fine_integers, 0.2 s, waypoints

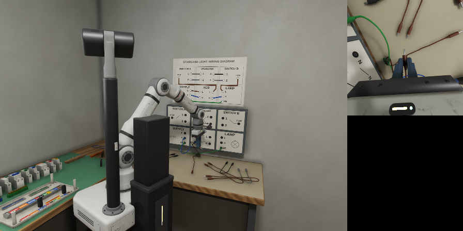R -35 -573 130, -1 -11 -99, -9 99 -10, 10. Base. Camera -730 605 556, 61 -78 -16, -79 -62 2
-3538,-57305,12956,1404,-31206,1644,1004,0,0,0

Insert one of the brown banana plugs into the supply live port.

-1010,-58513,14598,6725,-30418,2807,0,-14,0,0
